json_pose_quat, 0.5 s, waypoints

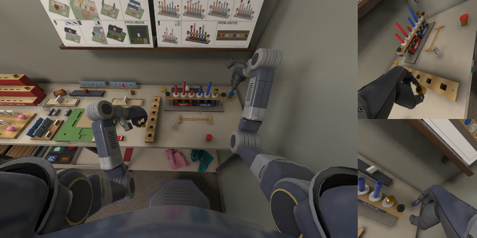R 614 -267 182, 0 1 -100, 100 -8 0, 19, tips 15 23 125, 15 70 125, 7 43 74, -10 40 66, -21 38 59. L 433 209 68, 0 1 -100, -79 61 0, 9, tips 15 -30 124, 15 -63 125, 7 -44 66, -10 -40 59, -21 -40 53. Base. Camera 104 3 610, 56 2 -83, 3 -100 0
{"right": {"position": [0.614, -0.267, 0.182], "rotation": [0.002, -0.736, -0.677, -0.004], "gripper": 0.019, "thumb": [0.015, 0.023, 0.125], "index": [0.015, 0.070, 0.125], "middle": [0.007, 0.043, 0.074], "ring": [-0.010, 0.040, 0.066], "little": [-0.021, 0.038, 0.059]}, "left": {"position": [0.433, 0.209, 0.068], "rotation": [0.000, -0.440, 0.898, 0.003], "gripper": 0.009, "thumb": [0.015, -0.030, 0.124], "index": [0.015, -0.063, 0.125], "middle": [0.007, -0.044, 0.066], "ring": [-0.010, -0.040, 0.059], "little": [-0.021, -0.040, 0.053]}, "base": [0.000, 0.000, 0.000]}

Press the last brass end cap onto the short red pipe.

{"right": {"position": [0.615, -0.267, 0.182], "middle": [0.007, 0.044, 0.074]}, "left": {"position": [0.484, 0.114, 0.128], "rotation": [0.001, -0.421, 0.907, 0.001], "gripper": 0.000, "thumb": [0.017, -0.048, 0.118], "index": [0.018, -0.046, 0.119], "middle": [0.007, -0.045, 0.063], "ring": [-0.010, -0.042, 0.056], "little": [-0.021, -0.041, 0.051]}}
